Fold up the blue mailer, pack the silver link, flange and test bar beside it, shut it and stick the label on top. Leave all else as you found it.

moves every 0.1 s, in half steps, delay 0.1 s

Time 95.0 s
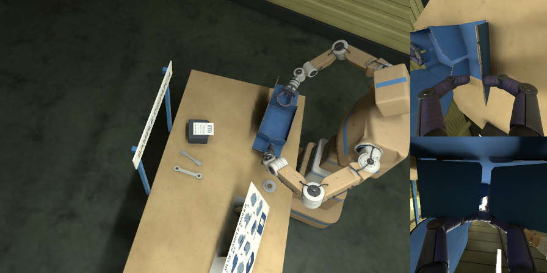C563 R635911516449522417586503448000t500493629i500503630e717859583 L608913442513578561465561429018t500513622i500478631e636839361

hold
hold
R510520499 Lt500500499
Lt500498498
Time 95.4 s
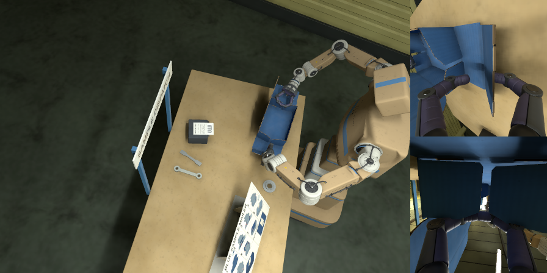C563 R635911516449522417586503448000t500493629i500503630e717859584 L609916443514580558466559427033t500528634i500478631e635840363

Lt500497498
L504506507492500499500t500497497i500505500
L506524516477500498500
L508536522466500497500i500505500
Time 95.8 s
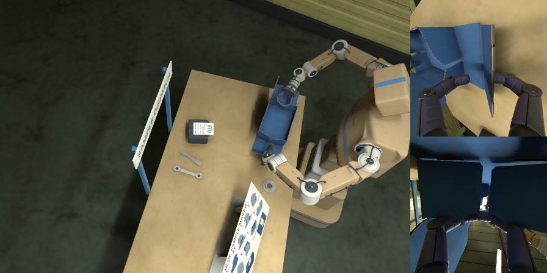C563 R635911516449522417586503448000t500493629i500503630e717859584 L609917443514582556466557425031t500526632i500479631e634840364

L507538520464500501500i500505500
L507534515464500507500i500505500
L505526509467500510500i500505500
L504518505469500510500i500505500
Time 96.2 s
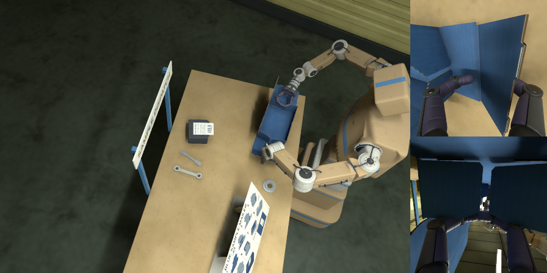C563 R635911516449522417586503448000t500493629i500503630e717859584 L610925446514592536466538414023t500525630i500485631e629839379

L503512503475500511500i500505500
L503506503482500507500i500505500
L504504505491500505500i500505500
L504502505495500504500t500495500i500501500
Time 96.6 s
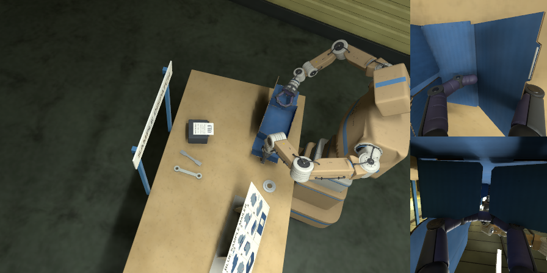C563 R635911516449522417586503448000t500493629i500503630e717859584 L610928446508598519464520409019t500526630i500491631e628838389

Lt500493499i500502498
Lt500493498i500504497
hold
hold
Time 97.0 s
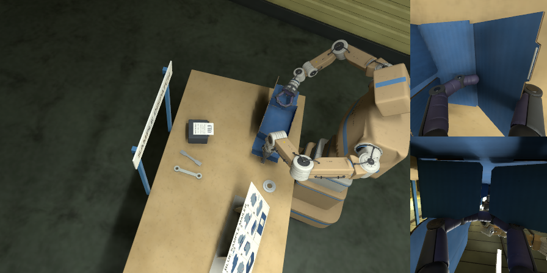C563 R635911516449522417586503448000t500493629i500503630e717859584 L610928446506598516464517408013t500522630i500493630e628837390

hold
L505498506t500498500
L505492506503500497500
L505482506t500497500
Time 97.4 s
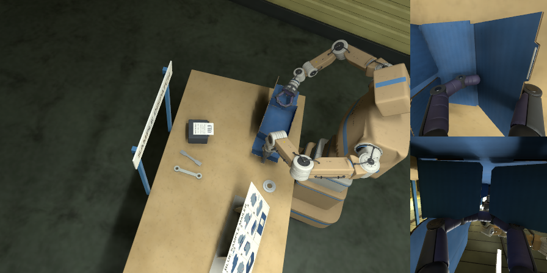C563 R635911516449522417586503448000t500493629i500503630e717859584 L610928446506598516464517408010t500521629i500495629e628837390

L506472508506500498500
L508460512t500494499i500504499
L508464512504500499500t500494499i500505499
L505478509t500493498i500505498
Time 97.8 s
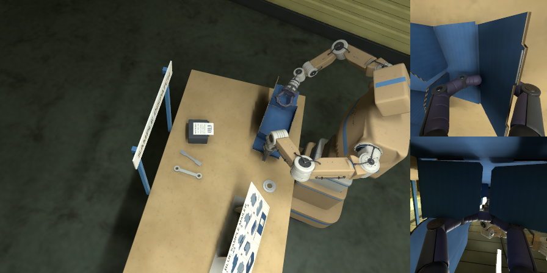C563 R635911516449522417586503448000t500493629i500503630e717859584 L610922447507598519465521409004t500519629i500498628e628835388

L504492505t500493498i500505498
Lt500493498i500505498
L503498500500500500500i500506498
Li500507497
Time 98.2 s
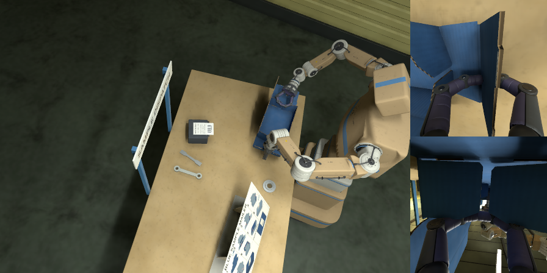C563 R635911516449522417586503448000t500493629i500503630e717859584 L611921448507598520465522409000t500516630i500500628e628834388

Lt500494497
L503494503
L507472518
L514450535
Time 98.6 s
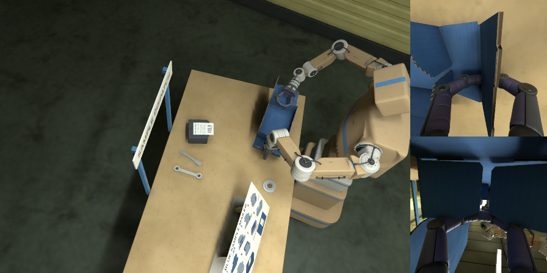C563 R635911516449522417586503448000t500493629i500503630e717859584 L611920448507598520465522409000t500516630i500500629e628834388

L518446545497500500500
L519454547494502502500
L520466548493502504500
L521476553493500504500e507472564
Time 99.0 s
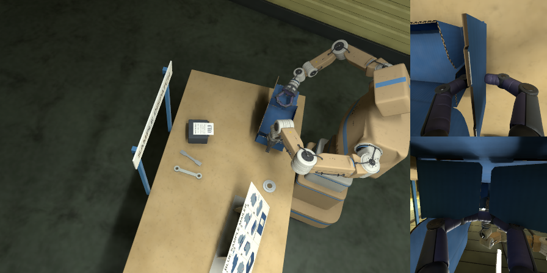C563 R635911516449522417586503448000t500493629i500503630e717859584 L613910455506598517464518408000t500517630i500500629e628829394

L521486553491500502500e510472568
L520492548493500504500i500508494e512482563
L513500531
L506504513500500500500
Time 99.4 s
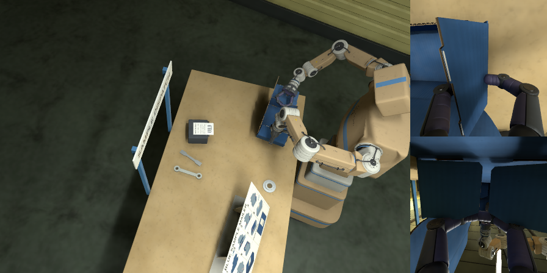C563 R635911516449522417586503448000t500493629i500503630e717859584 L617907463504599512464512408002t500516628i500498630e630823407

L503508503t500494500i500510493
hold
hold
L502504506510500497500t500496501i500508495
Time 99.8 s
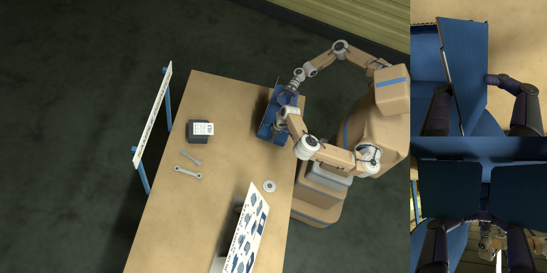C563 R635911517449522417586503448000t500493629i500503630e717859584 L617906465504599511464511407002t500516628i500497630e630822408

L504502507519500492500t500499500i500503498
L504500507523500491500t500501500i500499500
L502494506525500489500t500503500i500497500
L503484503526500491500t500505501i500496500
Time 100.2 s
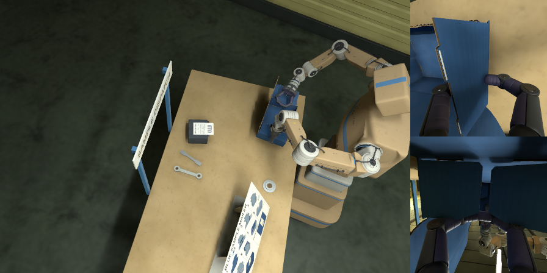C563 R635911517449522417586503448000t500493629i500503630e717859584 L618906467508597522465524410005t500517627i500496631e629824402

L501472502529500491500t500513503i500481499
L503452500533502493500t500514503
L506436508537502495500t500512503i500487500
L518448534530502498500
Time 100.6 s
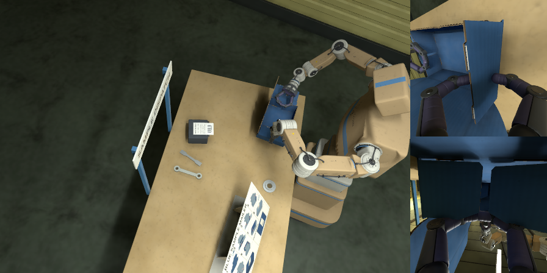C563 R635911517449522417586503448000t500493629i500503630e717859584 L618898468514589543466545417035t500532631i500480630e628827389

L529476565516500500500i500499501
L532514578502500499500t500499500
L530544572489500499500t500497499e498508591
L522570554477500501500t500496499
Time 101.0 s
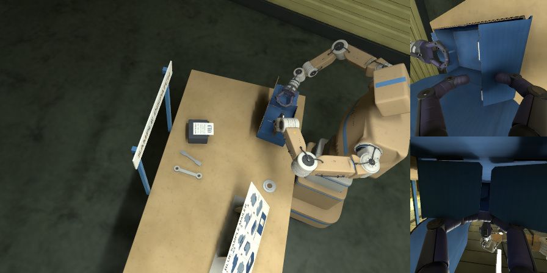C563 R635911517449522417586503448000t500493629i500503630e717859584 L623896480515585550466552421041t500535632i500478631e628829391

L513572531476498502500t500496499
L499520493496498501500t500496500
L485462455518500500500t500497500
L473442425533502501500
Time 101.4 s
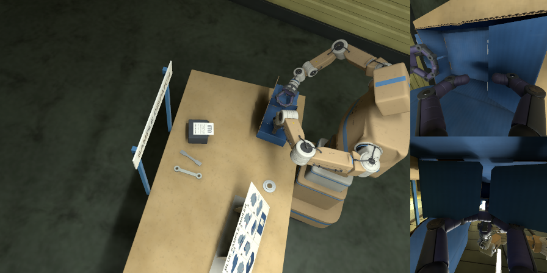C563 R635911517449522417586503448000t500493629i500503630e717859584 L624904484514590542466544417035t500529630i500478631e629831405

L470452412535502501500t500499500
L469468408535504501500
L468480404535504501500
L467496402534504503500e544528382
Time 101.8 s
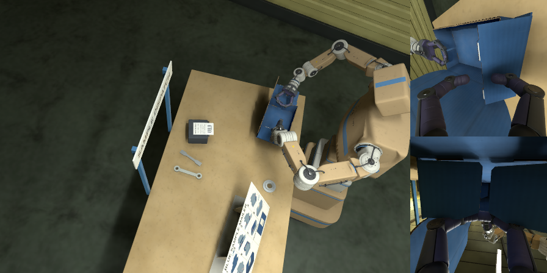C563 R635911516449522417586503448000t500493629i500503630e717859584 L618895467514577562464562431034t500528630i500478631e630833377

L466510401530504501500t500501500
L466514401t500501500
L468514409507502499500t500497500
L480506446t500494500
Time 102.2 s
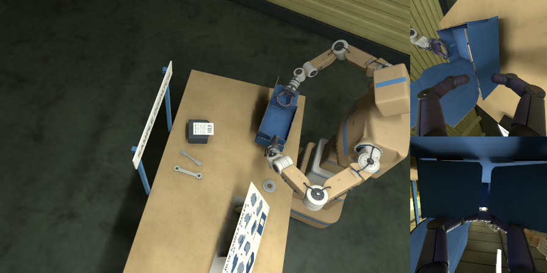C563 R635911516449522417586503448000t500493629i500503630e717859584 L610897447515566574462573443035t500529630i500478631e638838356

L494502481
hold
hold
hold
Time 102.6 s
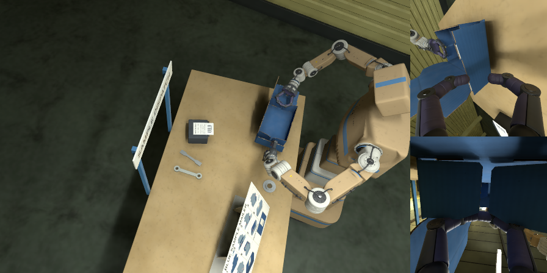C563 R635911516449522417586503448000t500493629i500503630e717859584 L609898442515565574462573443029t500523630i500478631e640838353

L505534512
L511568525
L519568544497498500500
L525544557496498501500
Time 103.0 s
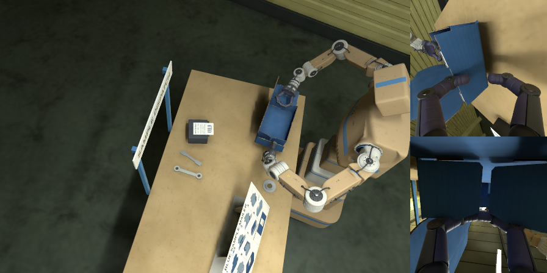C563 R635911516449522417586503448000t500493629i500503630e717859584 L610907445516566574462573443029t500523630i500478631e639841355

L527524566495498504500
L530516569495498504500e480508541
L526502562
L524494556496500501500
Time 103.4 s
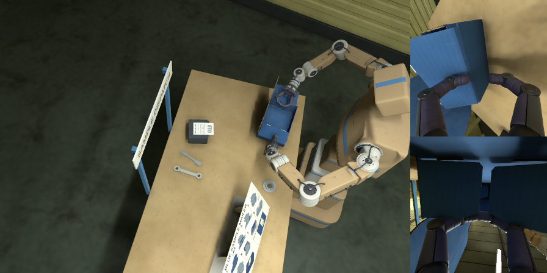C563 R635911516449522417586503448000t500493629i500503630e717859584 L615912459514568572462571441028t500523630i500478630e635845363

L520490551490498501500
L519492544486498499500
L515498530489498499500
L510502518i500490508
